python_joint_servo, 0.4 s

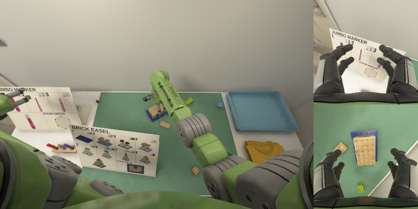R joints -22 11 50 24 34 -102 26, 538 0 96, -2 4 -100, 89 46 1, 117, tips 19 -66 147, 18 67 147, -18 67 147, -18 -67 147. L joints 65 -27 88 49 62 -83 69, 436 622 356, 77 28 -57, 34 -94 0, 62, tips 18 39 147, 18 -39 147, -18 -39 147, -18 39 147. Torso joints 804. Base. Head 0 60. Camera 100 3 872, 50 0 -87, 0 -100 0
right.servo_j([-0.382, 0.186, 0.880, 0.411, 0.600, -1.776, 0.447])
right.gripper.move(0.117)
right.move_thumb(0.019, -0.066, 0.147)
right.move_index(0.018, 0.067, 0.147)
right.move_middle(-0.018, 0.067, 0.147)
right.move_ring(-0.018, -0.067, 0.147)
left.servo_j([1.142, -0.470, 1.536, 0.864, 1.089, -1.453, 1.197])
left.gripper.move(0.062)
left.move_thumb(0.018, 0.039, 0.147)
left.move_index(0.018, -0.039, 0.147)
left.move_middle(-0.018, -0.039, 0.147)
left.move_ring(-0.018, 0.039, 0.147)
torso.move(0.804)
base.move(0.000, 0.000, 0.000)
head.move(0.001, 1.047)

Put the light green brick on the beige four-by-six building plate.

right.servo_j([-0.235, 0.131, 0.923, 0.422, 0.712, -1.732, 0.505])
right.gripper.move(0.096)
right.move_thumb(0.019, -0.055, 0.147)
right.move_index(0.018, 0.056, 0.147)
right.move_middle(-0.018, 0.056, 0.147)
right.move_ring(-0.018, -0.057, 0.147)
left.servo_j([1.143, -0.469, 1.535, 0.863, 1.089, -1.453, 1.197])
left.move_thumb(0.018, 0.040, 0.147)
